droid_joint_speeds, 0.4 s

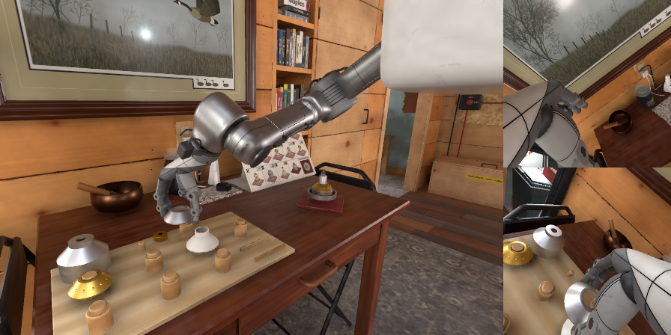R joints 59 17 -92 105 18 -78 92, 510 131 118, 0 0 -100, 94 34 0, 63, tips 12 10 134, 26 89 136, 7 90 135, -11 47 60. L joints 81 56 -39 113 70 -105 65, 647 193 603, 0 0 -100, -100 0 0, 104, tips 9 10 133, 25 -112 135, 7 -113 135, -11 -113 131. Torso joints 817. Camera 24 315 351, 76 -60 -25, -62 -79 0

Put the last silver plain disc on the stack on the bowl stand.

[-0.14, 0.57, 0.01, 0.46, -0.13, -0.01, 0.07, 0.53, 0.000, 0.000, 0.000, 0.000, 0.000, 0.000, 0.000, 0.000, 0.000, 0.000, 0.000, 0.000, -0.01, 0.00, 0.00, 0.00, 0.00, 0.00, 0.00, 0.00, 0.000, 0.000, 0.000, 0.000, 0.000, 0.000, 0.000, 0.000, 0.000, 0.000, 0.000, 0.000, 0.001]
